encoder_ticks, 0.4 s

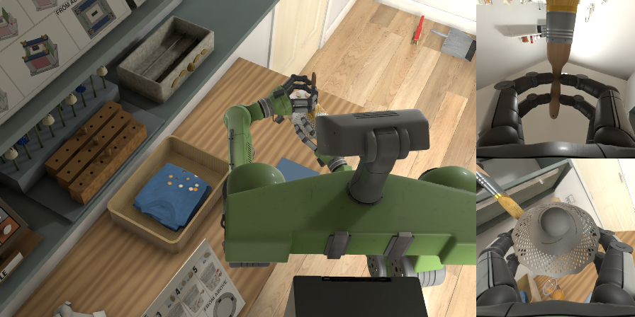R joints -9 -10 28 67 137 -24 -3, 662 -34 285, 90 42 14, 42 -74 -53, 112, tips 18 -64 147, 18 64 147, -18 64 147, -18 -62 147. L joints 3 7 40 63 116 -82 -141, 644 -10 473, 37 -92 15, 93 38 2, 6, tips 18 12 130, 18 -10 131, -18 -14 131, -18 13 129. Torso joints 843. Base. Camera -527 263 1606, 62 -3 -78, 0 -100 3
1940,1933,2370,2807,3607,1781,2019,112,18,-64,147,18,64,147,-18,64,147,-18,-62,147,2078,2127,2498,2759,3364,1120,446,6,18,12,130,18,-10,131,-18,-14,131,-18,13,129,843,0,0,2048

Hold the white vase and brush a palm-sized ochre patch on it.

1941,1951,2330,2836,3588,1780,1850,97,17,-38,150,20,21,148,-16,21,148,-17,-26,148,2040,2140,2541,2758,3219,1135,545,0,18,4,124,18,1,125,-18,0,124,-18,-2,119,843,0,0,2048
